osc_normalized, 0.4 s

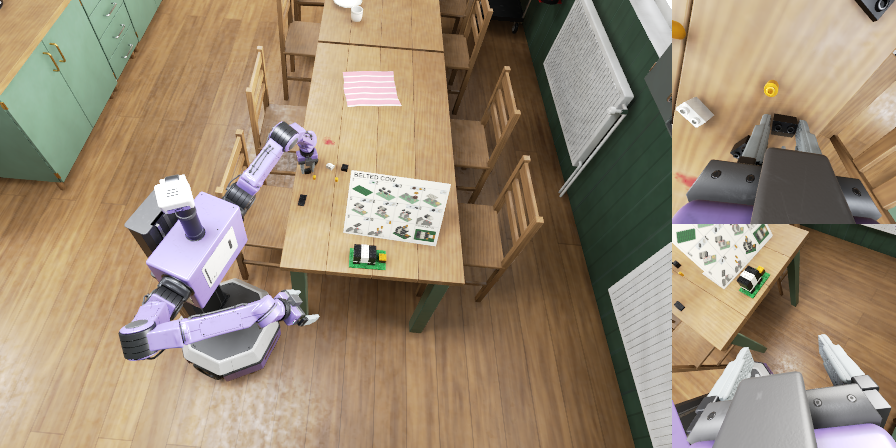R 505 -71 1091, 31 57 -76, 88 -48 0, 94. L 137 698 768, 0 0 -100, -78 -63 0, 38. Base. Camera 772 -557 2431, -19 51 -84, 91 40 4

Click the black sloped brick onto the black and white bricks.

[0.000, 0.000, 0.000, 0.000, 0.000, 0.000, -1.00, 0.005, -0.008, 0.087, 0.000, 0.000, 0.000, 1.00, 0.000, 0.000, 0.000]
